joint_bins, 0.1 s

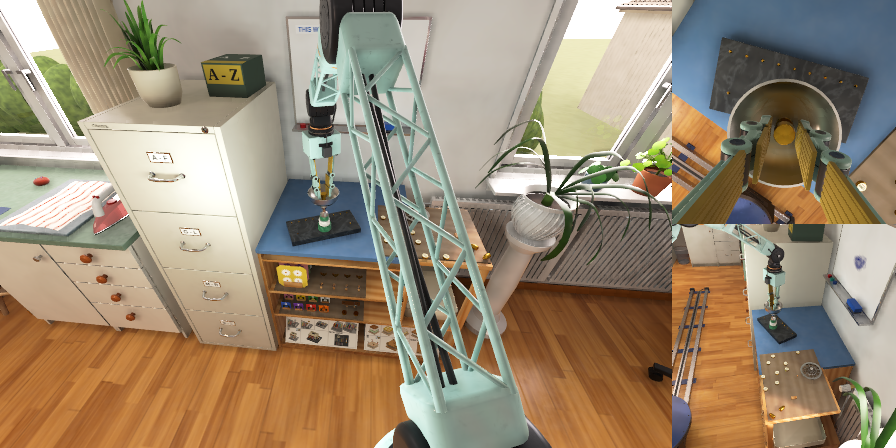R joints 20 49 76 0 55 168, 906 -317 219, -1 0 -100, -13 -99 0, 31. Torso joints 174. Base. Camera 53 164 817, 67 -42 -62, -54 -84 0

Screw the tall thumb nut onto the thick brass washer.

128 128 128 128 128 128 51 128 128 128 128
